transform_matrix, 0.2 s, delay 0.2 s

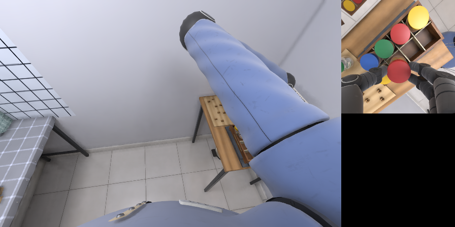R 580 -480 136, 0 1 -100, -78 62 1, 44, tips 0 -34 176, 15 33 178, -15 33 178. Base. Camera 134 -7 893, 61 -1 -79, -2 -100 0
matrix: -0.622 -0.783 -0.003 0.580 -0.783 0.622 0.007 -0.480 -0.004 0.007 -1.000 0.136; gripper: 0.044; thumb: 0.000 -0.034 0.176; index: 0.015 0.033 0.178; middle: -0.015 0.033 0.178
base: 0.000 0.000 0.000

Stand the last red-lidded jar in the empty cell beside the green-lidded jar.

matrix: -0.622 -0.783 -0.003 0.581 -0.783 0.622 0.006 -0.481 -0.003 0.006 -1.000 0.134; gripper: 0.029; thumb: 0.000 -0.013 0.169; index: 0.015 0.015 0.173; middle: -0.015 0.015 0.173
